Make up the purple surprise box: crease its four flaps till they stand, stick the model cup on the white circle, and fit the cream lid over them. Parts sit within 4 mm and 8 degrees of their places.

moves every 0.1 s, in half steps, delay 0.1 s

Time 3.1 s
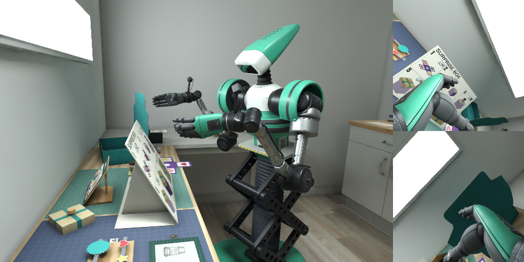C512 R453529606458514411410502543096t515488623i521606624m504606625r487607622l472604602e546591625 L495532471450500586584475549096t515512623i521394624m504394625r487393622l472396602e591588473

hold
Lt507496501i500497499m500499500
Lt537474501i501491496m500491499r500496499
Lt558443487i503475486m500478495r499487495l497496497
Lt550418467i505470479m500461483r497472485l494491493
Lt510413453i505473478m500465479r496470480l490484486
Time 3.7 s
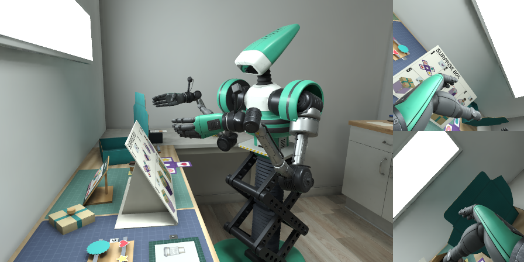C512 R453529606458514411410502543096t515488623i521606624m504606625r487607622l472604602e546591625 L495532471450500586584475549089t553488623i522385620m504383624r487388620l471395602e591588473

Lt485439464i503484485r496479484l491484485
Li501495494m501491491l494492492
Lt489491495i499500500m500499499r499498498
Lt495506506i493526520m500521515r500511509l499501501
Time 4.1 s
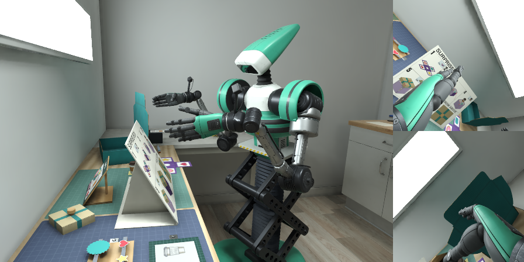C512 R453529606458514411410502543096t515488623i521606624m504606625r487607622l472604602e546591625 L495532471450500586584475549032t563401577i527359600m504348603r483358600l462381590e591588473

Lt492521512i490559528m499575520r502550521l502523513
Lt483535511i492580520m501601485r506590499l511563506
Lt471543500i497562506m503579455r507585459l515575477
Lt473536494m502534454r505548450l511551456
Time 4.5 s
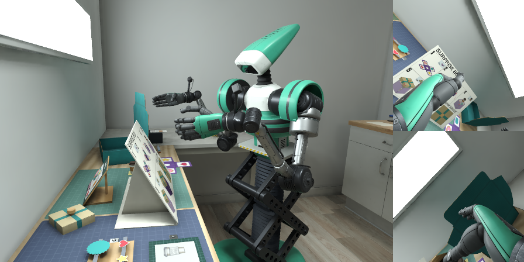C512 R453529606458514411410502543096t515488623i521606624m504606625r487607622l472604602e546591625 L495532471450500586584475549000t550418588i516415629m504423621r485412620l466411605e591588473

Lr502512468l507516464
Li500503499l503501485
Lt497502498i500503499m500500498r500500495l501500496
Rt507504501i500503499m500501500 Lt498501499i501504499
